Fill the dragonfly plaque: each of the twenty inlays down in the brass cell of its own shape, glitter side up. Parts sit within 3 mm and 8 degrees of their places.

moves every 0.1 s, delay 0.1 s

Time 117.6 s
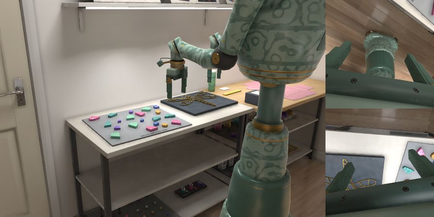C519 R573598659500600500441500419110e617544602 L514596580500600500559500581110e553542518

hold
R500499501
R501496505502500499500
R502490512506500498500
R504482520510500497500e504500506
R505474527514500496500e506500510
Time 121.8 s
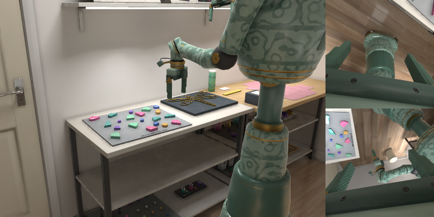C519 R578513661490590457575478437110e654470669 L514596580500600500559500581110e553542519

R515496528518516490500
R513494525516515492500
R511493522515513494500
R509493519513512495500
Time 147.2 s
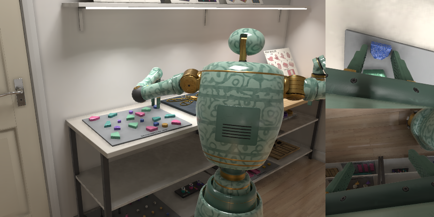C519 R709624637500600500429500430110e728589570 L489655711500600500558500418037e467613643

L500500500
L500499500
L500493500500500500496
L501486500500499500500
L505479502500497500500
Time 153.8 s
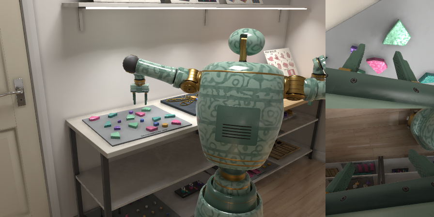C519 R709624637500600500429500430110e728589570 L462644691501600500599499490058e459568623

L452499474499510501500
L452500475500510500500
L452500475500510500500
L452499474500511501500
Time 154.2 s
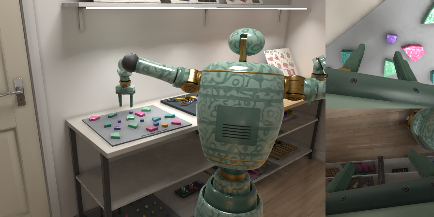C519 R709624637500600500429500430110e728589570 L438644679501600500596499474058e459565614

L452499474500511501500
L452499475500510501500
L452500475499510501500
L452502475499510500500
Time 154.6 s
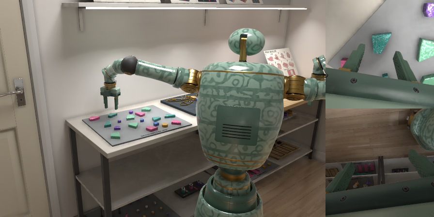C519 R709624637500600500429500430110e728589570 L419644670500600500592500461058e458567612

L455503476500510500500
L461505479500510501500
L470506484500509501500
L481507491500507501500
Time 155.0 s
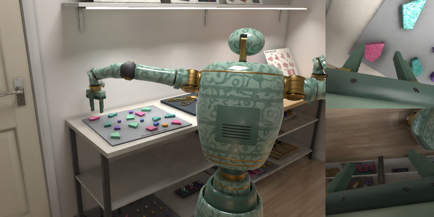C519 R709624637500600500429500430110e728589570 L400646660501600500584500446058e457576617

L489506496500505501500
L496505498
L499503499
hold
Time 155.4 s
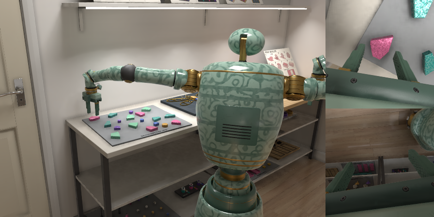C519 R709624637500600500429500430110e728589570 L397649658500600501582500443058e456579619

hold
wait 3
L501499500
hold
hold
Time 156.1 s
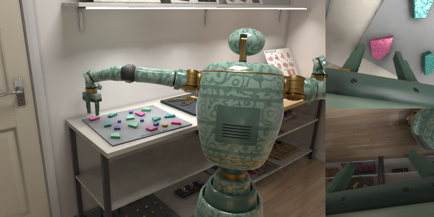C519 R709624637500600500429500430110e728589570 L397649659500600500582500443058e456579619

L500500500
hold
L500501500
L500508500
L500516500500499500500
L499516500
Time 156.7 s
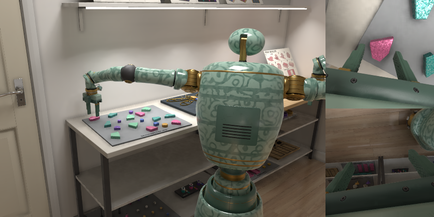C519 R709624637500600500429500430110e728589570 L397652659500600500582500443058e456580620

L499510499
L500504499
hold
hold
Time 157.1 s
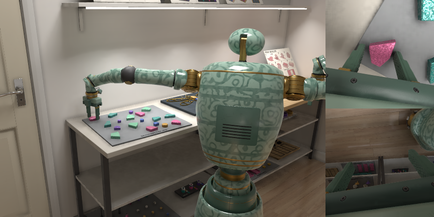C519 R709624637500600500429500430110e728589570 L397655659500600500582500443058e456581621

hold
L500499500499500500482
hold
hold
hold
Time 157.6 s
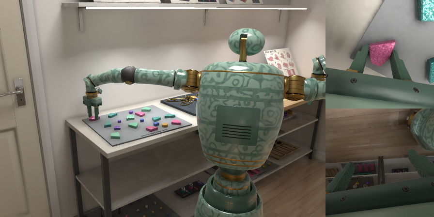C519 R709624637500600500429500430110e728589570 L397655659500600499582500443044e457582621

L500496499501500500496
L500490499
L503483501
L507477505500501500500
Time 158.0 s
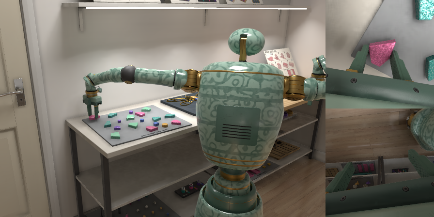C519 R709624637500600500429500430110e728589570 L398651659500600500582500443044e456579619

L514477510500504499500
L523481517500505499500
L533486524500506500500
L541492529500507500500
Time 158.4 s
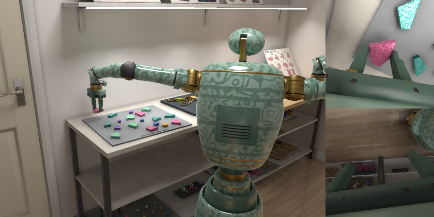C519 R709624637500600500429500430110e728589570 L405643664500600500579500439044e457575616

L545496531500508499500e501495497
L546499533500508499500
L546500533500507499500
L546500532500507499500
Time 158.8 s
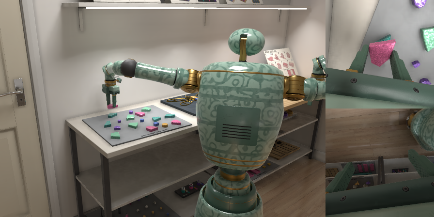C519 R709624637500600500429500430110e728589570 L427642679500600499571500429044e457571616

L546500533501507500500
L546500533501507500500
L546500533500508499500
L545500532500508499500
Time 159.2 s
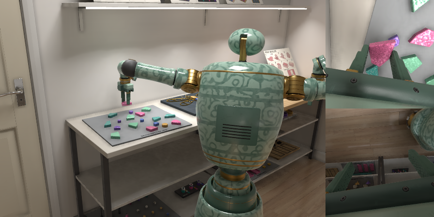C519 R709624637500600500429500430110e728589570 L447642694500600500563500422044e458574623

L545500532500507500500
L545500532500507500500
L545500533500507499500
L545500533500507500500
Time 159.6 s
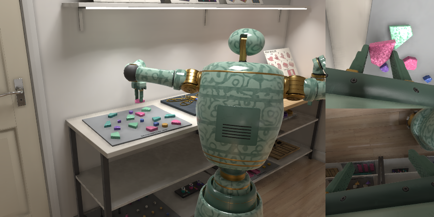C519 R709624637500600500429500430110e728589570 L464642706500600499555500416044e459580632

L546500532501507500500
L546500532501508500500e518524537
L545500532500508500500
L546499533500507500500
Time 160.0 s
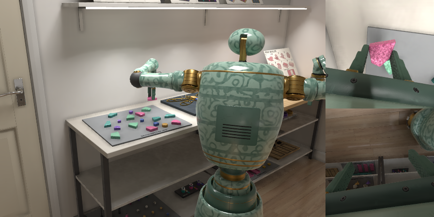C519 R709624637500600500429500430110e728589570 L484642720500600500545500411044e465593647

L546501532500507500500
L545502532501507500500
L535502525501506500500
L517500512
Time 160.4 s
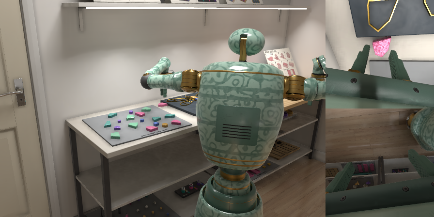C519 R709624637500600500429500430110e728589570 L504642733500600499535500406040e478600664

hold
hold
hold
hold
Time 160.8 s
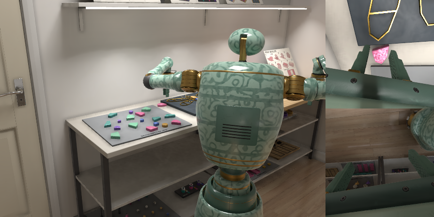C519 R709624637500600500429500430110e728589570 L506642735500600500534500406040e482601668

L490506493500495500519
L481513487500491500500
L480513487500490500500
L486510490500491499500
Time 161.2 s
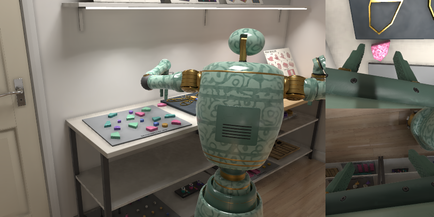C519 R709624637500600500429500430110e728589570 L500647731500600500544500410059e477601663

L492507494
L497504497500498500500
L500502499
hold
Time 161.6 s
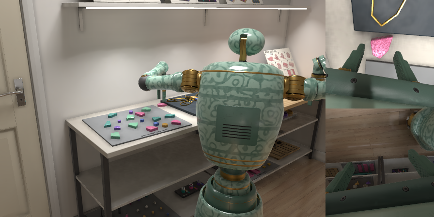C519 R709624637500600500429500430110e728589570 L498649730500600500548500412059e476601661

hold
hold
L499510500
L499520500
L499520500
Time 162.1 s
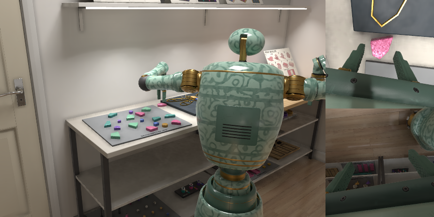C519 R709624637500600500429500430110e728589570 L498652730500600500548500412059e476603661

L500513499
L500505499
hold
hold
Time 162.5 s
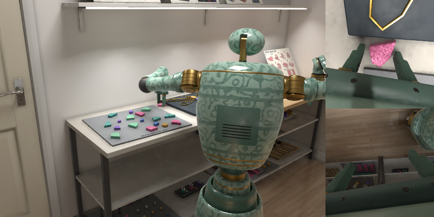C519 R709624637500600500429500430110e728589570 L498657730500600500548500412059e476604660

L500499500500500500481
hold
hold
L500500499
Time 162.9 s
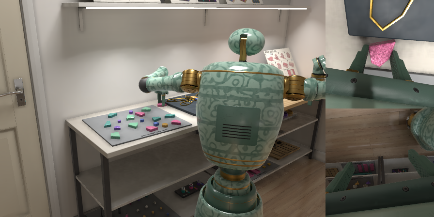C519 R709624637500600500429500430110e728589570 L498657730500600500548500412044e476604661

L500497499
L500492499
L500486500
L500482500
L509479506500503500500
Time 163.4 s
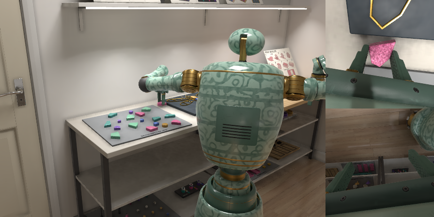C519 R709624637500600500429500430110e728589570 L498653730500600500548500412044e476602661

L524478517500509500500
L537483525500514500500
L540492528501516500500
L531499521501513500500
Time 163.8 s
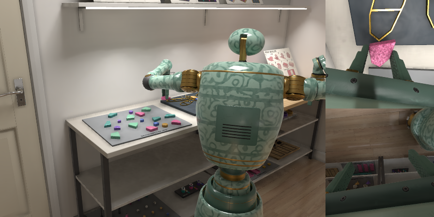C519 R709624637500600500429500430110e728589570 L510645737500600499534499406044e487603672

L515501510501507500500
L503501502
L499501499500500500500
hold
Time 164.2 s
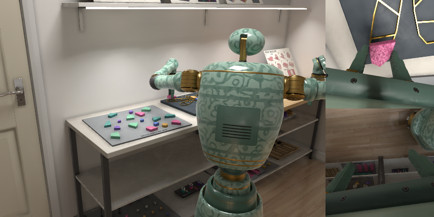C519 R709624637500600500429500430110e728589570 L515646741500600500525500403044e491603674

hold
hold
L500504499
L501509500
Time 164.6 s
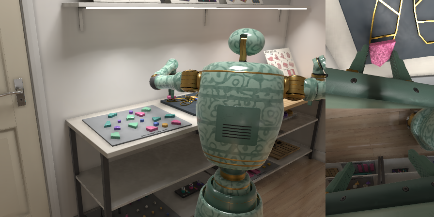C519 R709624637500600500429500430110e728589570 L515646741500600500526500403044e491604674

L501510500
L500509499
L500507499
L500505500
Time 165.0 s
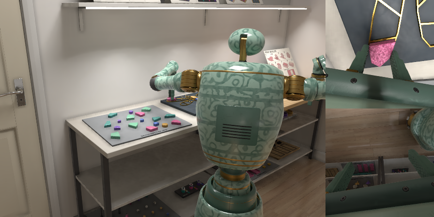C519 R709624637500600500429500430110e728589570 L516650741500600500526500403044e491605674

hold
hold
hold
L500499499500500500510
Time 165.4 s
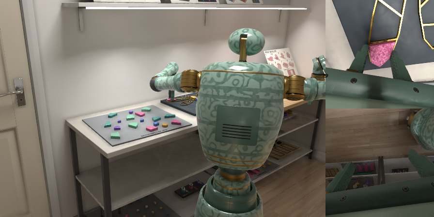C519 R709624637500600500429500430110e728589570 L516651742500600500526500403044e491606674

hold
hold
hold
L500496500
L500488500
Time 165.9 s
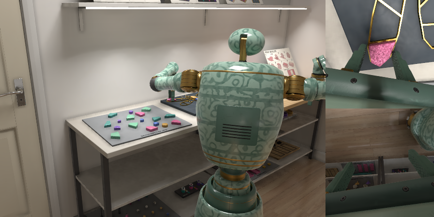C519 R709624637500600500429500430110e728589570 L516651741500600500526500403054e491606674

L497485498500499500500
L493487494500498500500
L486491489500496500500
L477494483500494500500
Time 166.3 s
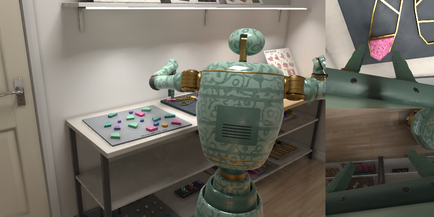C519 R709624637500600500429500430110e728589570 L514646740500600500528500404054e488603672

L468496477500492500500
L462497472500492500500
L458498469500491500500
L457498468500491500500
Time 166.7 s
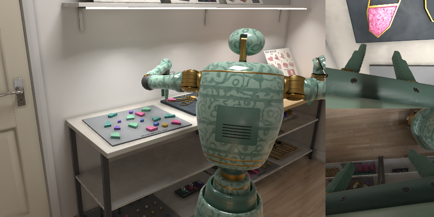C519 R709624637500600500429500430110e728589570 L499645730500600500538501408054e474600660

L457499467500491500500
L457499468499492500500
L457499468499492500500
L457499468500491500500
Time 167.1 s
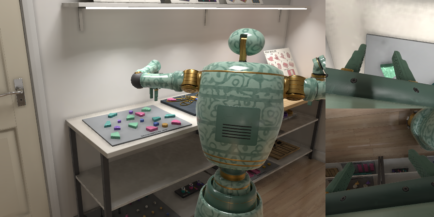C519 R709624637500600500429500430110e728589570 L480644716499600500550501414054e463591643

L457499468500491500500
L457499468500491499500
L457500468499491499500
L457499468499492500500
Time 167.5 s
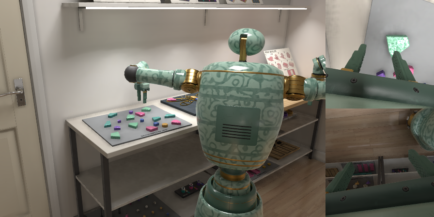C519 R709624637500600500429500430110e728589570 L462645703500600501562500421054e458578629

L457499468500492500500
L457499468500491500500
L456500468500491501500e499491480
L457501469500491501500
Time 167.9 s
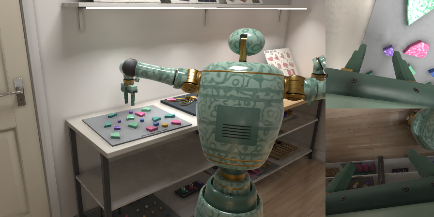C519 R709624637500600500429500430110e728589570 L443644689500600500571500430054e458571619

L460502471500491500500
L465504474500491500500
L474506480500492500500
L483507487500494500500
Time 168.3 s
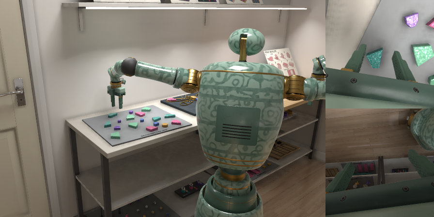C519 R709624637500600500429500430110e728589570 L426646678500600501580500440054e458570615

L490506493499496501500
L496504497
L500502499500500500500
hold
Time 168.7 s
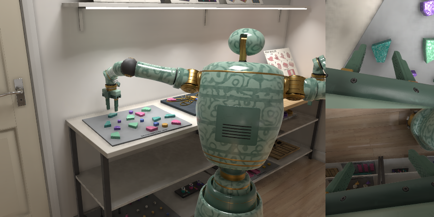C519 R709624637500600500429500430110e728589570 L423648675500600500583500444054e457570616

hold
L500509499
L500516499
L500515500
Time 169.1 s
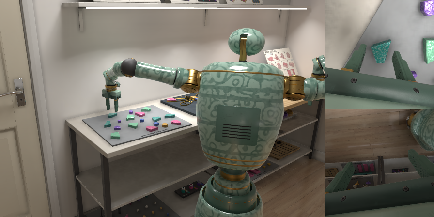C519 R709624637500600500429500430110e728589570 L423651675500600500583500444054e457572616

L500510500
hold
hold
hold
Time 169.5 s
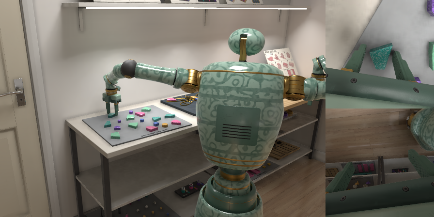C519 R709624637500600500429500430110e728589570 L423655675500600500583500444054e457573617

L500500500500500500481
hold
hold
hold
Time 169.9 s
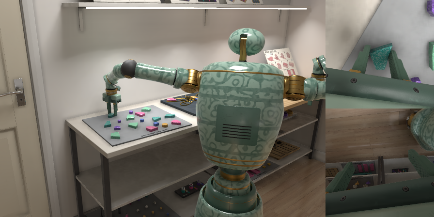C519 R709624637500600500429500430110e728589570 L423655675500600500583500444038e457573617

L500496500
L500489500
L502482500500502500500
L506478502500505500500
L515478507500510500500
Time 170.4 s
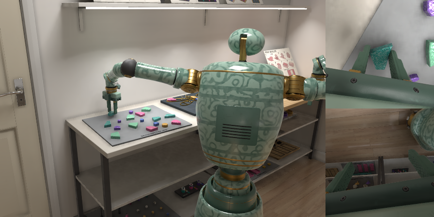C519 R709624637500600500429500430110e728589570 L423651675500600500582500443038e457571616

L523481512500516500500
L532487516500523500500
L539492520500528500500
L544496522499531500500
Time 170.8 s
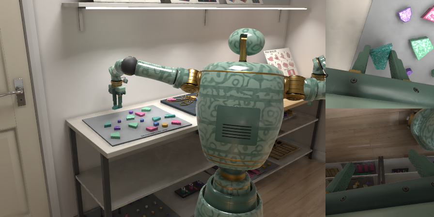C519 R709624637500600500429500430110e728589570 L435642681499600500562501422038e458569615

L545499523499533499500
L545500523500534499500e498514513
L545500523501535499500
L544500523500535500500
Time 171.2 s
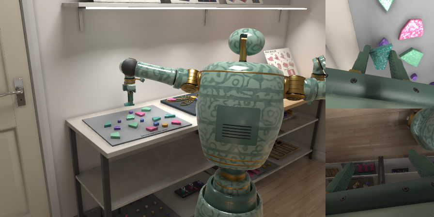C519 R709624637500600500429500430110e728589570 L454642691500600500517500401038e457574620

L544500523500534500500
L545500523500534500500
L545500522500534499500
L544500522500535499500
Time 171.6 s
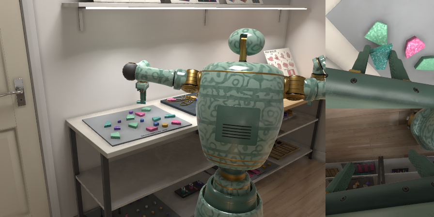C519 R709624637500600500429500430110e728589570 L474642701499600500465500406038e459581632

L544500523500535500500
L544500523500534500500
L545500523500534500500
L544500522500534499500
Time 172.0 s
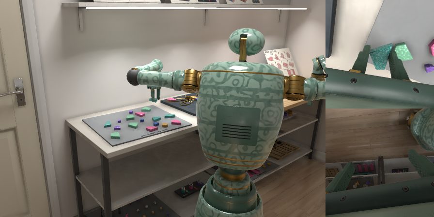C519 R709624637500600500429500430110e728589570 L491642709500600500427499432038e462589642

L544500522501535499500e522518535
L544500522501535500500e525516534
L545499523500534500500e529516534
L545500523500534500500e533514534
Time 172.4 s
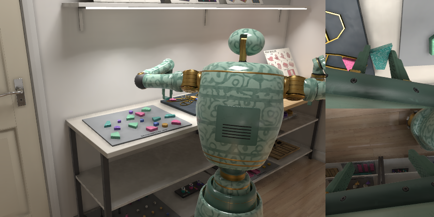C519 R709624637500600500429500430110e728589570 L513642720500600500401500484038e476600662

L544500522501534500500
L544500522501535500500
L545501522500535499500
L542502521500533499500
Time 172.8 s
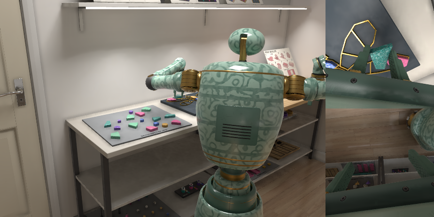C519 R709624637500600500429500430110e728589570 L532642729500600500407500536038e492605675

L536504519501529500500
L527505514501523500500
L517506509501516500500
L509505504501509500500
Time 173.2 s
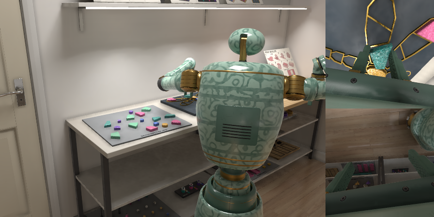C519 R709624637500600500429500430110e728589570 L547644737500600500428500570038e506608681

L503504501
L500502500
hold
hold
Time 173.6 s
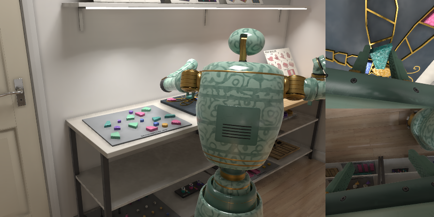C519 R709624637500600500429500430110e728589570 L548646738500600500432499573038e507609681

hold
hold
L500504499
L499509499
L500510499
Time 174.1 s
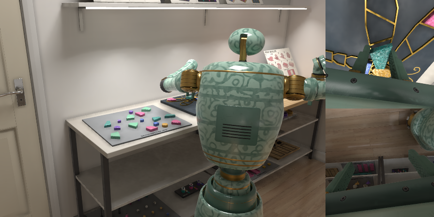C519 R709624637500600500429500430110e728589570 L548648737500600500432500573038e506610680

L500509500
L500507499
L499505499
hold
